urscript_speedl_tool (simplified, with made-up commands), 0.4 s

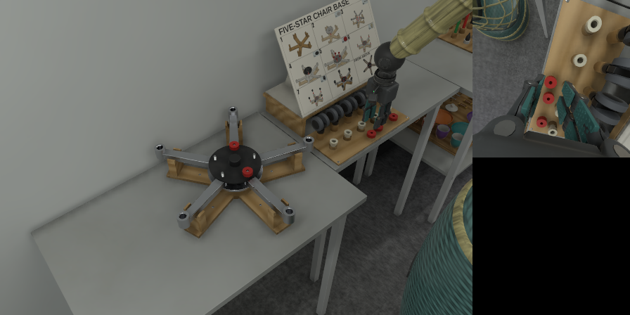R 411 950 1106, -1 100 0, -60 0 80, 35. Camera 1033, -3 71 70, 100 4 0

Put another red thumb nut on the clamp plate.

speedl(in_tool([-0.006, -0.004, 0.045, 0.01, 0.00, -0.02]), a=5)
rq_move(176)
